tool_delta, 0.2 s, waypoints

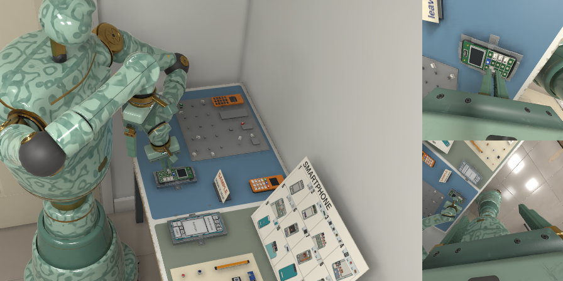R -105 955 998, -1 100 0, -31 0 -95, 110. L -54 1410 1327, 17 98 11, -93 20 -33, 7. Base. Camera 1465, 5 69 72, 100 -7 0

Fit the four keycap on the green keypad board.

R500500500500500500500 L498504503500500500500 B500500500
